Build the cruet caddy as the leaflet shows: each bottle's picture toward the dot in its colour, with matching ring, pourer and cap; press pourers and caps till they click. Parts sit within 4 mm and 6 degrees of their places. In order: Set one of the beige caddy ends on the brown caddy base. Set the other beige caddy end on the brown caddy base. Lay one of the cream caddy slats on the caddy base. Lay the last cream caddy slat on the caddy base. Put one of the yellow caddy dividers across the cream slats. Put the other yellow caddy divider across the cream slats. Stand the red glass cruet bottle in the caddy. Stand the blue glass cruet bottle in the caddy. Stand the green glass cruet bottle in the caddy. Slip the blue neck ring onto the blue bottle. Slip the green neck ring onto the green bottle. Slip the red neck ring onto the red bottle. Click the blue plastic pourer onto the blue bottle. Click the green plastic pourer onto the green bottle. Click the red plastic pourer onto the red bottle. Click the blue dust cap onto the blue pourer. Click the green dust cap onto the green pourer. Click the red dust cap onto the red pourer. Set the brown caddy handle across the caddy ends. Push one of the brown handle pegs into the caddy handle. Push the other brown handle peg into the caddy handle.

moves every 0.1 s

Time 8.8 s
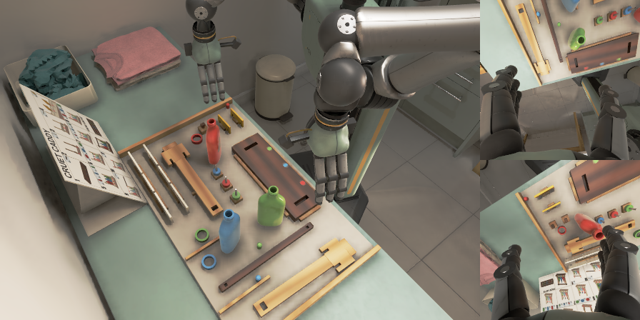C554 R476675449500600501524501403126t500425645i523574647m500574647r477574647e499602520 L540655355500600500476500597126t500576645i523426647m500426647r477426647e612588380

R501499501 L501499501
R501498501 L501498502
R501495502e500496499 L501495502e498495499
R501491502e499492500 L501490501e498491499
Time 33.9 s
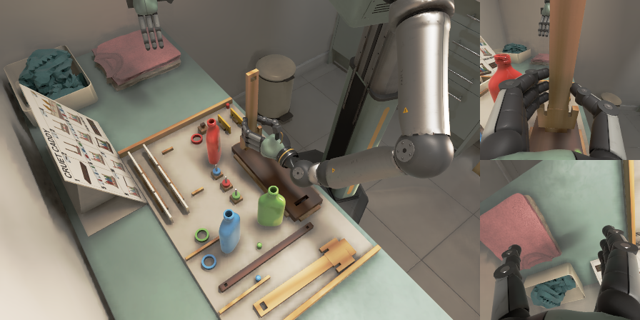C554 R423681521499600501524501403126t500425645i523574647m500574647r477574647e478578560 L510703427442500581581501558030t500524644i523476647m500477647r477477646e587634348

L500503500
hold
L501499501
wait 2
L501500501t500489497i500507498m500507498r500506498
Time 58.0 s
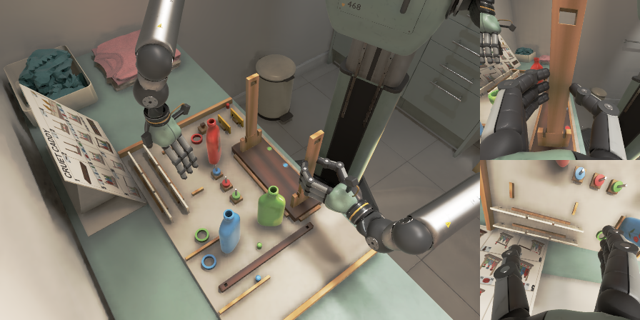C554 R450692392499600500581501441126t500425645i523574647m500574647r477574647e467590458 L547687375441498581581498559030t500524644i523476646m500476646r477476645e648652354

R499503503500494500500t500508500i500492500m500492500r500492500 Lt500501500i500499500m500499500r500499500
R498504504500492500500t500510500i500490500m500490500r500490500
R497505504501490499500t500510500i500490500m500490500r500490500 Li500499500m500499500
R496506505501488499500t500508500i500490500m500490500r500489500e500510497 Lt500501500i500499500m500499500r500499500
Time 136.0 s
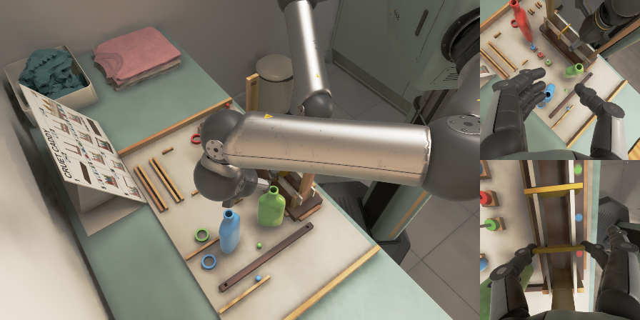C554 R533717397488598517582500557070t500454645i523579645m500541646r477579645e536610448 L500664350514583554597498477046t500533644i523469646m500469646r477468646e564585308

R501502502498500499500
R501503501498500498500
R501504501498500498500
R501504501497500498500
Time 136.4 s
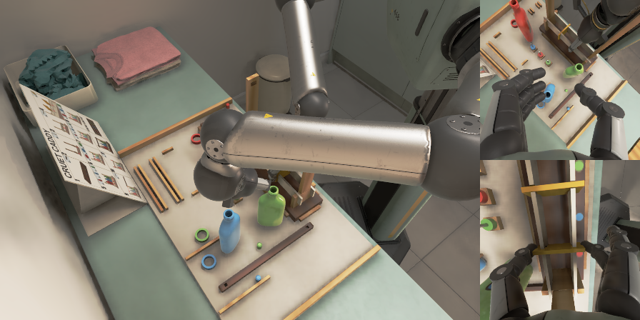C554 R533719397490599514582500557070t500454645i523579645m500541646r477579645e534611450 L500664350514583554597498477046t500533644i523469646m500469646r477468646e564585308

R500504502497500498500e496508510
R500503502498500498500e498509507
R500503502498500499500
hold
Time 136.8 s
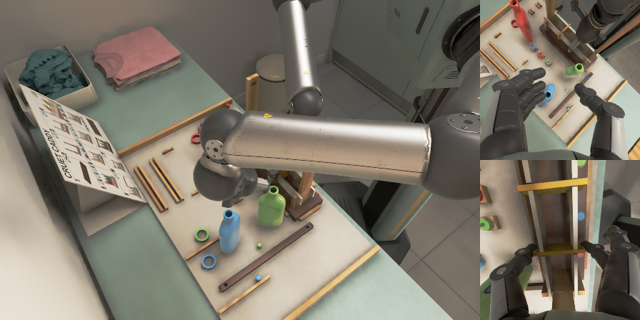C554 R533720398493599511582500557070t500454645i523579645m500541646r477579645e533614453 L500664350514583554597498477046t500533644i523469646m500469646r477468646e564584308

hold
R501500501
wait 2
Rt500510499m500485498
R501499501t500501500m500500501
Rt500499500m500501500
hold
Rt500499501m500500499
hold
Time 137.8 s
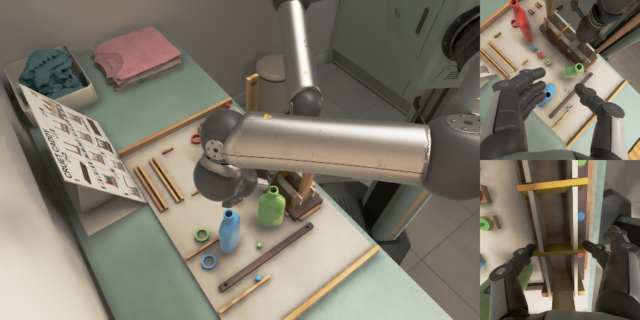C554 R533720397493599511582500557074t500452645i523579645m500544646r477579645e533614453 L500664350514583554597498477046t500533644i523469646m500469646r477468646e564584308

Rt500499500m500501500
R501498501t500499500
R501494501
R501489501t500498500i500503499r500503499
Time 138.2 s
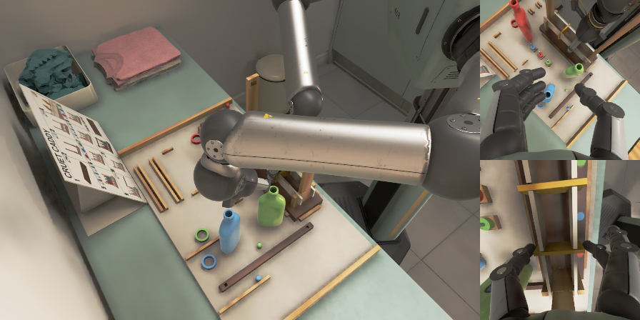C554 R533720397493599511582500557076t500451646i523579645m500545646r477579645e533613454 L500664350514583554597498477046t500533644i523469646m500469646r477468646e564584308

R501482501t500495500i500513493m500504500r500513493
R501476502t500494499i500513492m500507500r500517489
R501474502i500510493r500514490
R501476501i500510492r500507495e499480499
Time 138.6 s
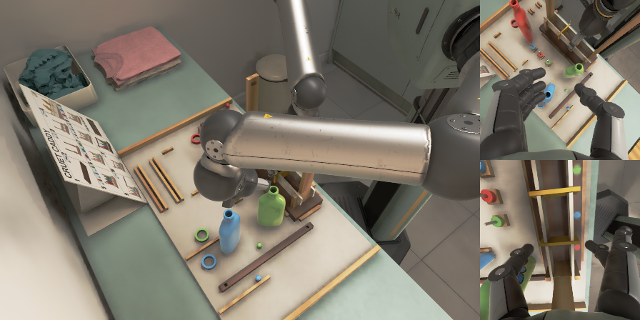C554 R533710398492599510582500557087t500446645i523590639m500550646r477593637e531608455 L500664350514583554597498477046t500533644i523469646m500469646r477468646e564584308

R502483501t500499500i500512490r500506496e500481497
R502490501t500501500e501487497
R501495501t500502500i500507494r500504496
Rt500503500
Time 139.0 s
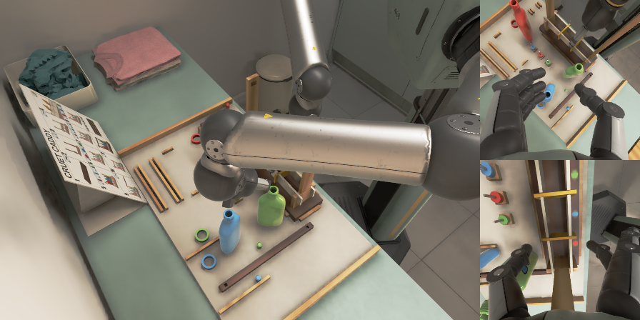C554 R533705397492599510582500557089t500445645i523598633m500551646r477597634e531601455 L500664350514583554597498477046t500533644i523469646m500469646r477468646e564584308

Rt500502500i500503498r500504497
Ri500504496r500503498
Rr500507493
Rt500497501i500499501m500504501r500502498
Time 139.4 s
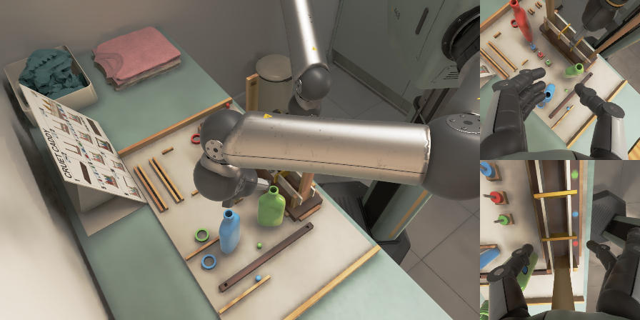C554 R533705397493599510582500557087t500446645i523601630m500551646r477599632e531601455 L500664350514583554597498477046t500533644i523469646m500469646r477468646e564584308

Rt500490502i500489509m500511502r500492506
Rt500483501i500478514m500516501r500480513
Rt500485500i500479513m500514500r500476514
Rt500487498i500483508m500512498r500482509
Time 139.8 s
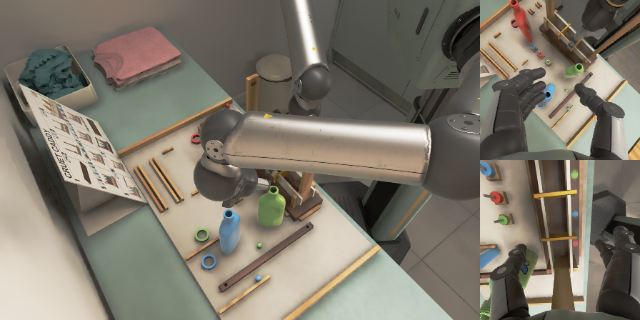C554 R533705397493599510582500557113t500434647i523587641m500565648r477588640e531602455 L500664350514583554597498477046t500533644i523469646m500469646r477468646e564584308

Ri500490504m500507499
Rr500496502
Ri500498501
R500498501t500503500i500497501m500498500r500497501
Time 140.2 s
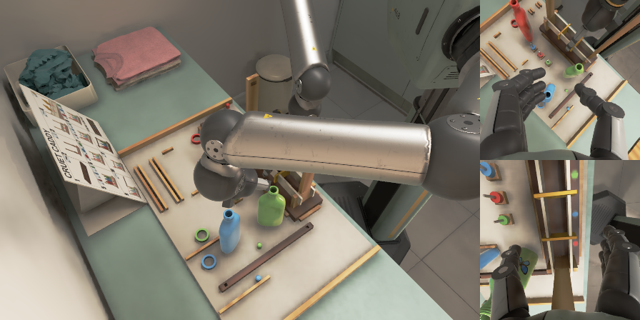C554 R533705397493599510582500557126t500425645i523574646m500574647r477575646e531602455 L500664350514583554597498477046t500533644i523469646m500469646r477468646e564584308

R497496501499501500500t500507500i500494500m500494500r500494500
R492493501498502500500t500510500i500491500m500491500r500491500e500489502
R484489500498504500500t500511500i500490500m500490500r500490500e499483503
R477484499497506500500t500509500i500490500m500490500r500490500e498486506
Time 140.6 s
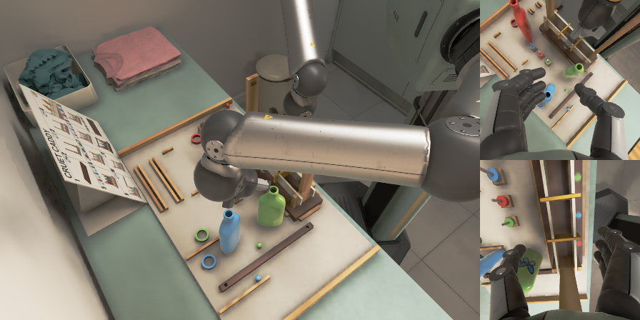C554 R529703397493599509584501554112t500435645i523565647m500565647r477565647e531597456 L500664350514583554597498477046t500533644i523469646m500469646r477468646e565585308

R471481498495508500500t500508500i500490500m500490500r500489500
R468480500495509501500t500506500i500489500m500489500r500489500
R465479501495510500500t500505500i500489500m500489500r500489500
R464482503494510500500t500506500i500489500m500489500r500489500
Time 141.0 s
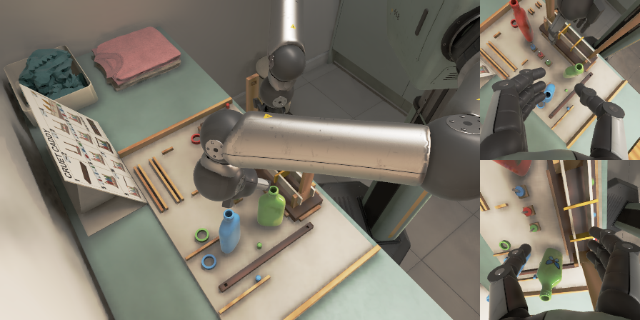C554 R516695396493600503590505544094t500442645i523554647m500553647r477553647e529593461 L500664350514583554597498477046t500533644i523469646m500469646r477468646e564585308

R463485506493511500500t500507500i500489500m500489500r500489500
R463488511493512500500t500508500i500488500m500489500r500489500
R464490516494512499500t500509500i500495500m500495500r500495500
R467492520493512499500t500509500i500495500m500495500r500495500
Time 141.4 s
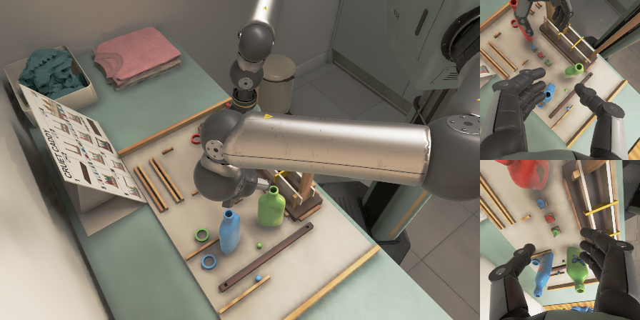C554 R498689400494600494597507525072t500450646i523540647m500540647r477540647e526593470 L500664350514583554597498477046t500533644i523469646m500469646r477468646e565585308

R470491524492513499500t500510500i500496500m500496500r500496500
R474489529492514498500t500510500
R476488533492515497500t500501500
R479489534493514497500t500506499i500495499m500495499r500495499
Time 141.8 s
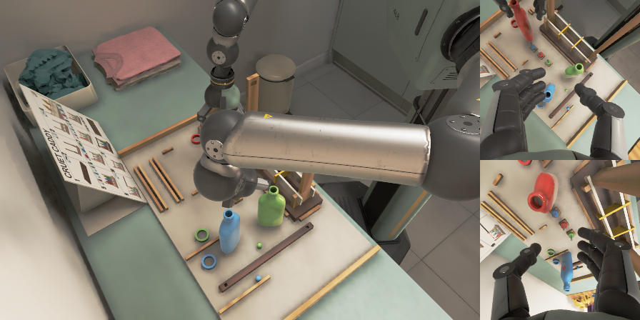C554 R486685412495598484600506503059t500459646i523536647m500537647r477537647e524593486 L500664350514583554597498477046t500533644i523469646m500469646r477468646e565585308

R482490533493513497500t500502500i500500499m500499500r500499500
R485493528494511497500t500503499i500499500m500499500r500499500
R489497521495508498500i500502500m500502500r500502500
R493500514497506499500
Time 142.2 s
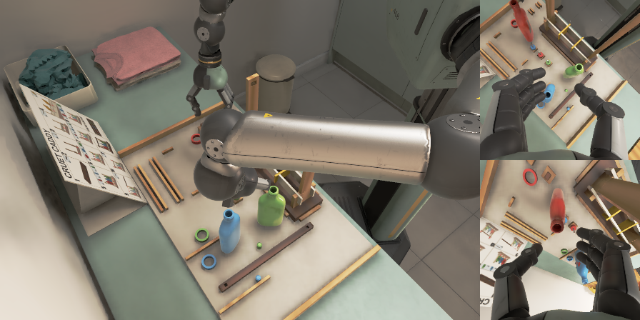C554 R478682424495597475599501486055t500462645i523535646m500535647r477535647e524595500 L500664350514583554597498477046t500533644i523469646m500469646r477468646e565585308

R497502507499503499500i500501500
R499502503
hold
R502500501
